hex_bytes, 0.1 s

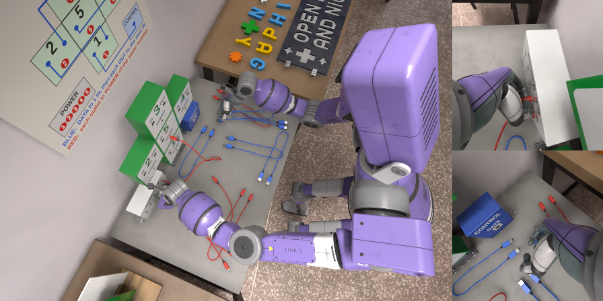R -31 1027 534, -37 67 -64, -16 63 76, 12, tips 17 28 106, 17 66 108, 7 44 74, -10 40 66. L -262 1062 242, -30 67 68, 23 -64 73, 1, tips 15 -35 106, 18 -56 108, 7 -45 63, -10 -43 56. Base. Camera 1094, -1 93 36, 100 1 0

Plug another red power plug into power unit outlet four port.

800800800800800800E02800800800800800800800800800800800800800800800800800800FFF800800800800800800800800800800800800800800800
